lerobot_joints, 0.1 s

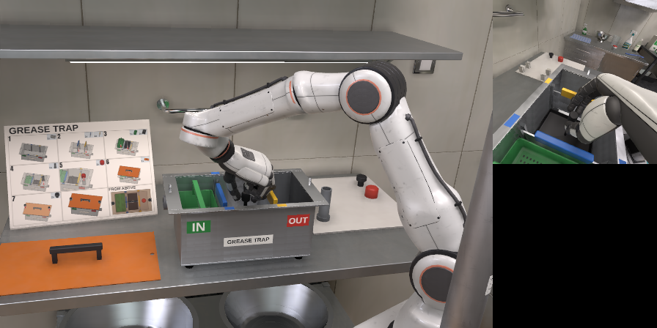R joints -23 26 92 -72 100 124, 638 46 163, 32 -17 -93, -38 -92 4, 23, tips 22 43 176, 34 87 178, 9 89 178, -14 61 80, -31 59 73. Torso joints 518. Base. Camera -352 786 761, 74 -55 -38, -58 -81 5
{"j1.pos": -22.6, "j2.pos": 25.9, "j3.pos": 91.7, "j4.pos": -71.7, "j5.pos": 100.2, "j6.pos": 123.8, "grip.pos": 17, "thumb_x.pos": 22.4, "thumb_y.pos": 43.2, "thumb_z.pos": 176.4, "index_x.pos": 33.7, "index_y.pos": 86.7, "index_z.pos": 177.7, "middle_x.pos": 9.2, "middle_y.pos": 89.1, "middle_z.pos": 177.8, "ring_x.pos": -14.1, "ring_y.pos": 60.9, "ring_z.pos": 80.0, "little_x.pos": -31.1, "little_y.pos": 59.3, "little_z.pos": 72.7, "t1.pos": 517.9, "forward.pos": 0.0, "left.pos": 0.0, "turn_left.pos": 0.0}

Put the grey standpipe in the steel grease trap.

{"j1.pos": -22.6, "j2.pos": 25.9, "j3.pos": 91.7, "j4.pos": -71.7, "j5.pos": 100.2, "j6.pos": 123.8, "grip.pos": 22, "thumb_x.pos": 21.4, "thumb_y.pos": 40.3, "thumb_z.pos": 176.4, "index_x.pos": 33.7, "index_y.pos": 91.2, "index_z.pos": 177.7, "middle_x.pos": 9.2, "middle_y.pos": 91.9, "middle_z.pos": 177.7, "ring_x.pos": -14.1, "ring_y.pos": 57.9, "ring_z.pos": 90.0, "little_x.pos": -30.1, "little_y.pos": 56.3, "little_z.pos": 80.7, "t1.pos": 517.8, "forward.pos": 0.0, "left.pos": 0.0, "turn_left.pos": 0.0}
